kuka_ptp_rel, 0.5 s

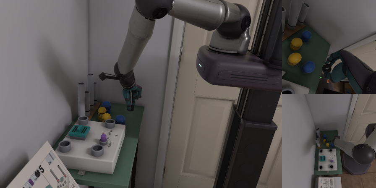R joints -40 82 -43 105 30 26 84, 410 -100 122, -13 1 -99, -8 -100 0, 23, tips 14 28 124, 25 64 125, 6 66 125, -10 42 56, -22 42 51. Torso joints 843. Base. Camera 295 868 584, 7 -92 -38, -99 -10 8

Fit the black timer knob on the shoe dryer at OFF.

PTP_REL {A1 -5.92, A2 1.03, A3 -0.82, A4 -12.35, A5 4.02, A6 24.54, A7 21.85}
GRIP(8.0)
